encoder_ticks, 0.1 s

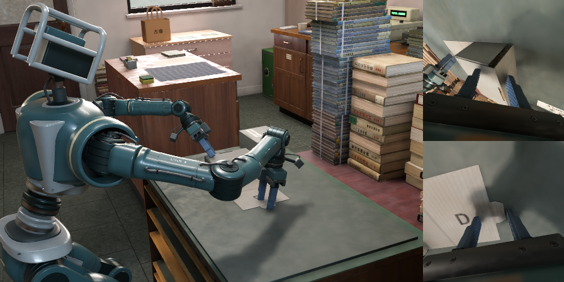R joints 70 46 -67 74 -97 100 40, 514 -310 26, -16 9 -98, -25 -97 -4, 50. L joints 78 32 -83 85 103 -51 8, 543 4 81, 14 -68 -72, 65 61 -46, 50. Torso joints 252. Base. Camera -401 -1331 726, 54 77 -34, 80 -59 -5
2845,2568,1282,2892,945,3186,2507,50,2938,2407,1105,3019,3215,1466,2133,50,252,0,0,2048

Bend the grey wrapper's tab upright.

2841,2563,1280,2886,943,3181,2504,50,2937,2401,1097,3015,3205,1466,2137,50,251,0,0,2048
